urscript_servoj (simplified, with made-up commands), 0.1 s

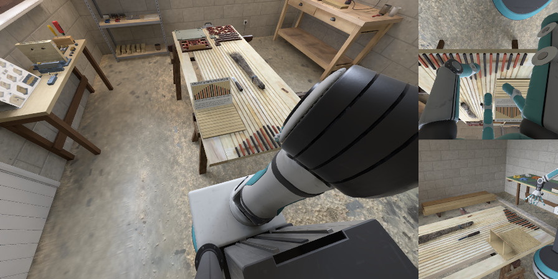R joints 63 -8 137 22 45 -113, 283 -295 965, 30 0 -96, 78 58 24, 61, tips 0 -38 147, 113 -37 129, 23 31 147, -23 31 147, -107 -35 135. Torso joints 604. Base. Head -15 56. Camera 9 167 1538, 54 -14 -83, -26 -97 0
servoj([1.1029, -0.1423, 2.3851, 0.3761, 0.7928, -1.9751])
rq_move(157)
set_thumb([0.000, -0.038, 0.147])
set_index([0.113, -0.037, 0.129])
set_middle([0.023, 0.031, 0.147])
set_ring([-0.023, 0.031, 0.147])
set_little([-0.107, -0.035, 0.135])
set_torso([0.604])
set_base([0.000, 0.000, 0.0000])
set_head([-0.2596, 0.9779])

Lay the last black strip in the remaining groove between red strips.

halt
